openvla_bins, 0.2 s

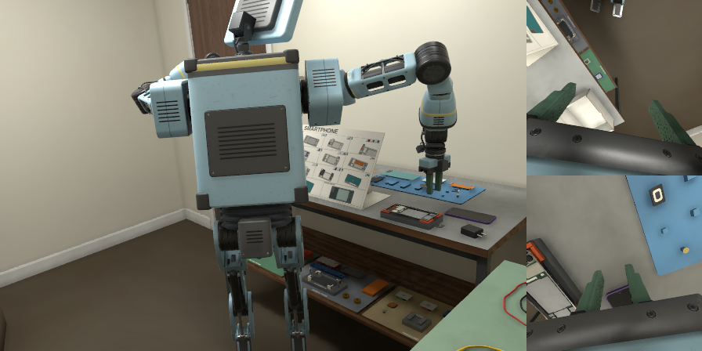R 617 48 1547, 9 95 30, 86 -22 45, 33. L -188 -271 1815, 9 95 29, -100 7 7, 110. Base. Camera 613, -9 -95 -29

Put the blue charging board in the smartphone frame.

155 119 149 134 188 147 76 128 128 128 128 128 128 255 128 128 128
